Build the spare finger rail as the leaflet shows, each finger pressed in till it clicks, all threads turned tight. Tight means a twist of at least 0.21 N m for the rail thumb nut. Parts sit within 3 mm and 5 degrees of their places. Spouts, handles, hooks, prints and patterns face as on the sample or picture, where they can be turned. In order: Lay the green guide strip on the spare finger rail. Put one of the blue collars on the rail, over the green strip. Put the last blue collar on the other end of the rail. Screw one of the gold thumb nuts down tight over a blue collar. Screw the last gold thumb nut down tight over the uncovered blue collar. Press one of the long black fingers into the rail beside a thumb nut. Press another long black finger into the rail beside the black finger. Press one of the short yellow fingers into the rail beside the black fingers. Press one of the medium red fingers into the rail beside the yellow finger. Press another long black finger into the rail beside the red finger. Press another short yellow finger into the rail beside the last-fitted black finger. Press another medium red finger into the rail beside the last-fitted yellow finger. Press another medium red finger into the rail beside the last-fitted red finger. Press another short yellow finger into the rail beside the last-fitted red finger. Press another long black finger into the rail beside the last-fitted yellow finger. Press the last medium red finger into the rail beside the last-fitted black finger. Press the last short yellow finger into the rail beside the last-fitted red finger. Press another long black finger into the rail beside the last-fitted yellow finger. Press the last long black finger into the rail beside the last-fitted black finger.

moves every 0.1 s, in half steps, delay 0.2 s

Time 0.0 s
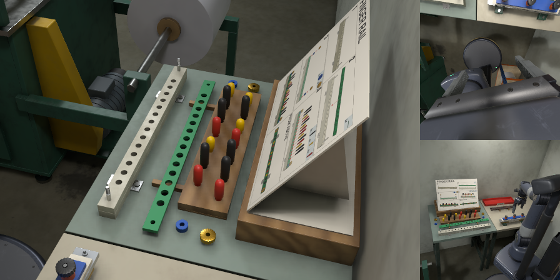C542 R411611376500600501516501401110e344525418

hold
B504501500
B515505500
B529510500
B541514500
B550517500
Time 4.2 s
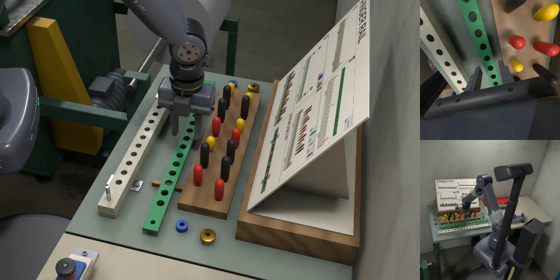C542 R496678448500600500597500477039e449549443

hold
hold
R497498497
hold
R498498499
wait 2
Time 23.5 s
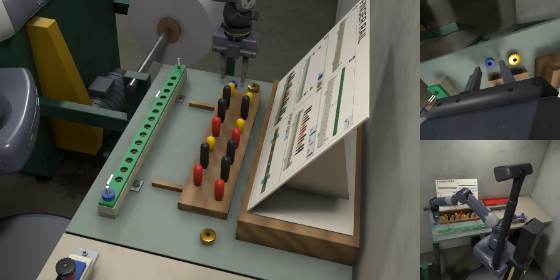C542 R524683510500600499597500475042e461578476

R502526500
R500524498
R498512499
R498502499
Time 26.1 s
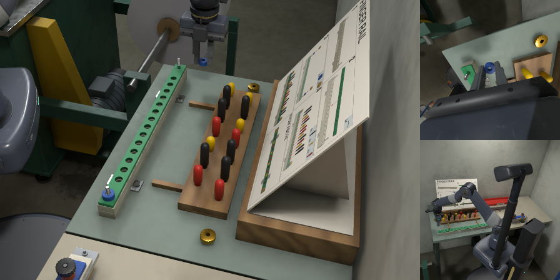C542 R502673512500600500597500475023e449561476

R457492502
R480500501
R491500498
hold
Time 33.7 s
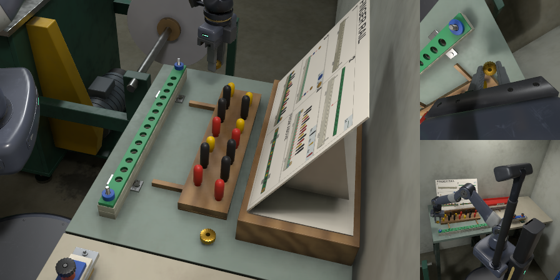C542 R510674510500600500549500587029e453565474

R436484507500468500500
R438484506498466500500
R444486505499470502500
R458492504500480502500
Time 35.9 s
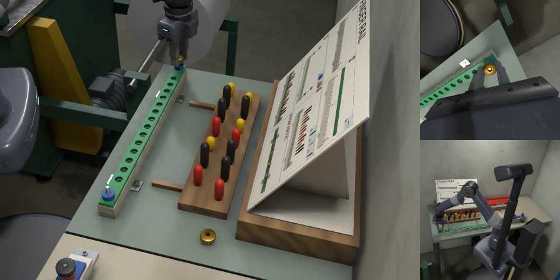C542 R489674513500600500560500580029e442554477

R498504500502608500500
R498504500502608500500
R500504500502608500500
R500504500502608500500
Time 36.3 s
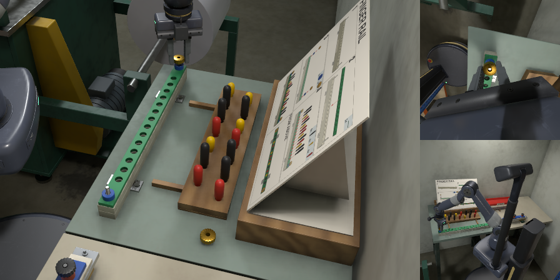C542 R488674513500600499599500512029e442554477

R500504500502608500500
R500504500502608500500
R500504500501606498500
R500504500501608498500
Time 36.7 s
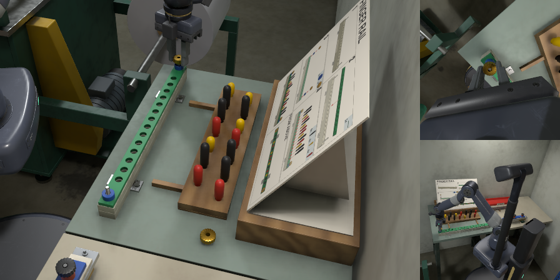C542 R488674513500600499577500436029e442554477

R502504500502608500500
R502504500502608500500
R502502500501608498500
R502502500501610498500
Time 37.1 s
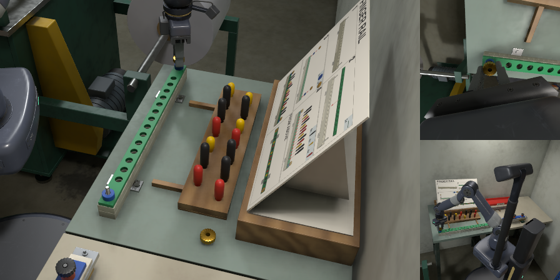C542 R488674513500600499507499400029e442554477

R502502500502608500500
R501502498502608500500
R501502498501608498500
R501502498501608498500
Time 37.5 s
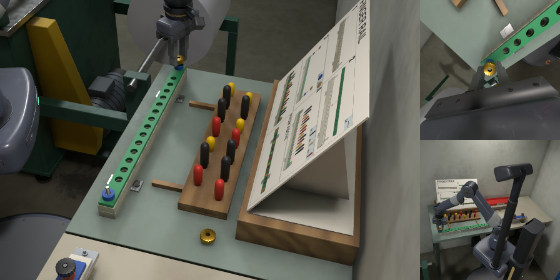C542 R488674514499600499432499426029e442555477

R501502498501606498500
R501502498501608498500
R501502498501608498500
R501502498501602498500
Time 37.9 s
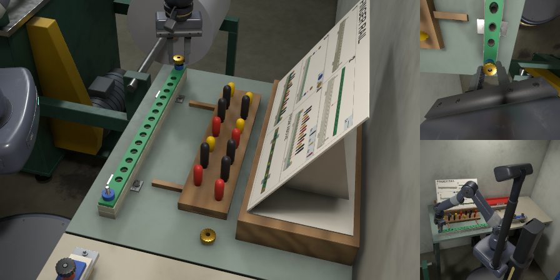C542 R488674514499600500400499498029e442555477

R500502498500564498500
hold
R500500498500504498500
hold
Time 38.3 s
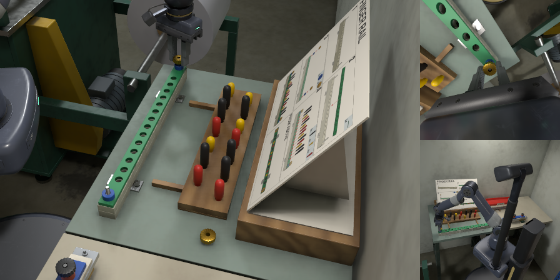C542 R488674514499600500421500561029e442555477

R499502496500500498510
R500502498500500498508
hold
R500498498
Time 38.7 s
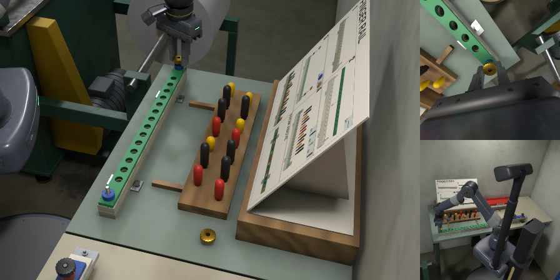C542 R488674514500600500422500562030e442555477

R499498496500492500500
R500498498500456500500
R500498498500416500500
R498498499500398500500
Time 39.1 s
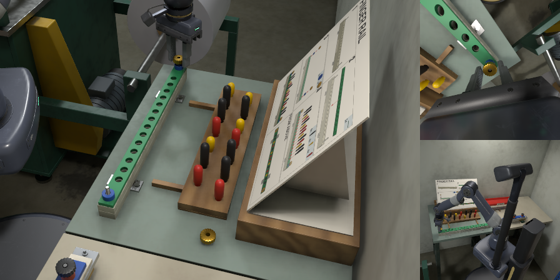C542 R489674514500600500420500560037e442555477

R498498499500396500500
R500498498500396500500
R499498496500396500500
R499498496500396500500
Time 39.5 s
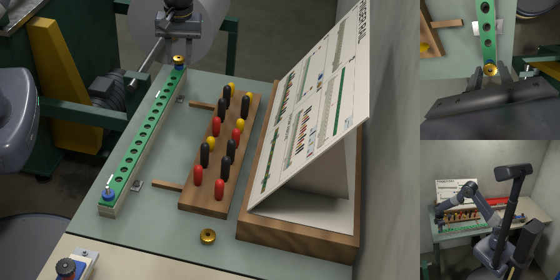C542 R488674514500600500400500494037e442555477

R498498499500394500500
R500498498500394500500
R500498498500394500500
R500498498500396500500
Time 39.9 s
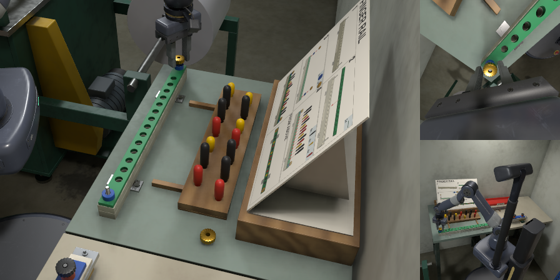C542 R488674514500600500435500424037e442555477

R498498499498396500500
R498500499498394499500
R500500498500394500500
R500498498500396500500
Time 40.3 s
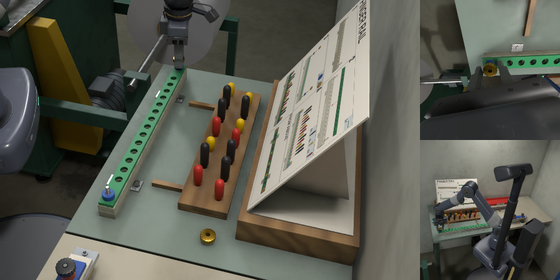C542 R488674514500600500510500400037e442555477

R500498498500394500500
R498498499500394500500
R499498496500394500500
R499498496500396500500
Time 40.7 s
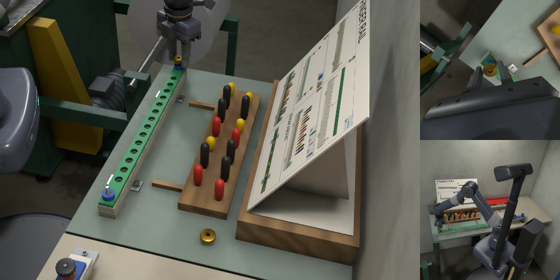C542 R488674514500600500579500438037e442555477

R500498498500396500500
R500498498500394498500
R500498498500394498500
R498498499498394500500
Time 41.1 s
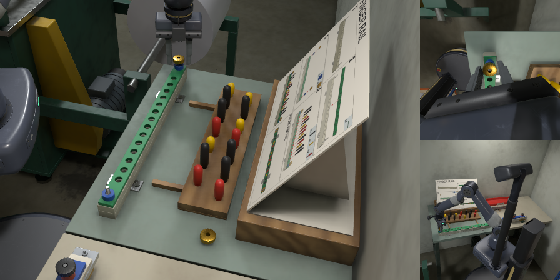C542 R488674514500600500599500514037e442555477

R498498499498396500500
R500498498500396500500
R500498498500400500500
R500498498500440500500
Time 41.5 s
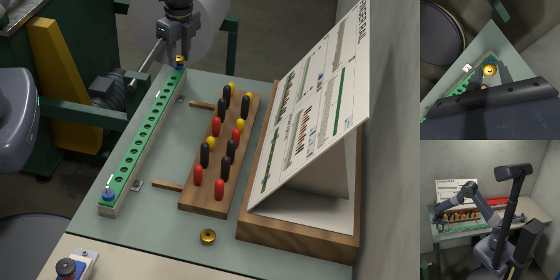C542 R488674514500600500559500581037e442555477

R498498499500480500500
hold
R500498498500500500479
hold
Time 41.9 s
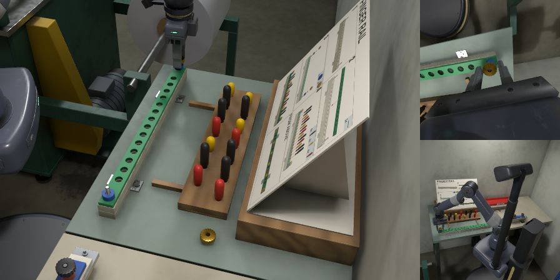C542 R488674514500600500515500599037e442555477

hold
hold
R500500498502508500500
R500500498502546500500
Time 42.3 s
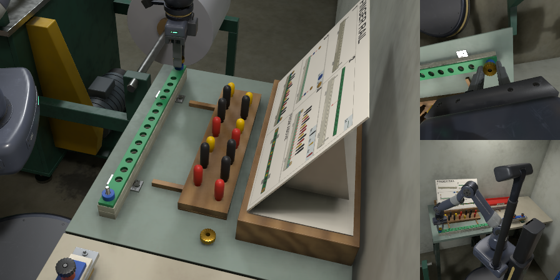C542 R488674513500600499514501599029e442555477

R500500498502586500500
R500500498502604500500
R500500498502606500500
R500500500501604498500
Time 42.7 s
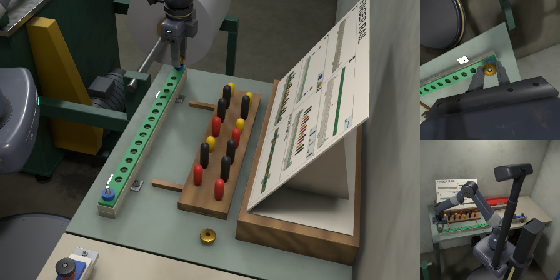C542 R488674513500600500546500589029e442555477

R500500500501606498500
R500500500502604500500
R500500500502604500500
R500500500501606498500
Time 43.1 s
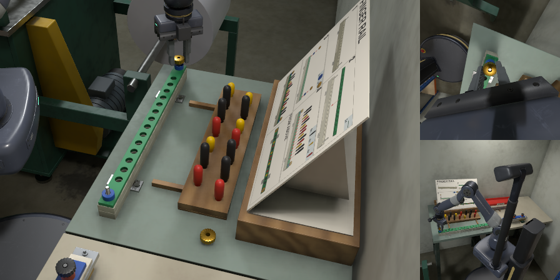C542 R488674513500600499596501528029e442555477

R500500500501606498500
R500500500501608498500
R500500500501604498500
R500500500501604498500
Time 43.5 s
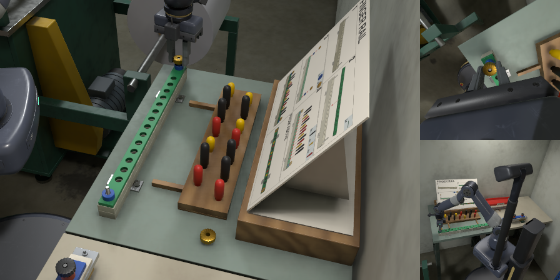C542 R488674513499600499586500450029e442555477

R500500500501606498500
R502500500501606498500
R501500498502606500500
R501500498502606500500
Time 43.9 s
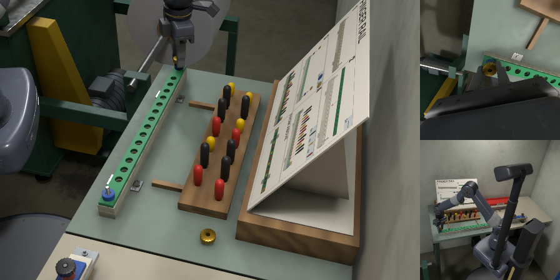C542 R488674513500600500524500403029e442555477

R501500498502604500500
R500500498502606500500
R500500498501606498500
R500500498501606498500
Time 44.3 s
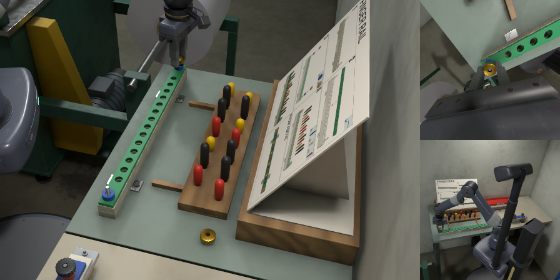C542 R488674514500600500447500415029e442555477

R501500498502604500500
R501500498502608500500
R500500498501606498500
R500500498501604498500
